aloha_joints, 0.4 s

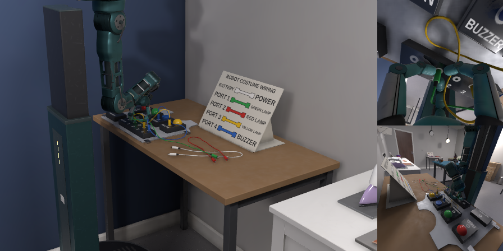R joints -23 -6 113 44 -95 128, 271 187 35, -22 5 -97, -2 -100 -5, 20, tips 0 -18 136, 15 9 136, -16 9 136. Torso joints 769. Base. Camera -753 -1921 825, 50 80 -33, 85 -53 0
[-0.409, -0.097, 1.977, 0.762, -1.666, 2.234, 0.14, 0.000, -0.018, 0.136, 0.015, 0.009, 0.136, -0.016, 0.009, 0.136, 0.769, 0.000, 0.000, 0.000]

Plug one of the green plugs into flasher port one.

[-0.409, -0.078, 2.072, 0.773, -1.747, 2.312, 0.29, 0.000, -0.030, 0.136, 0.026, 0.015, 0.136, -0.030, 0.017, 0.135, 0.769, 0.000, 0.000, 0.000]
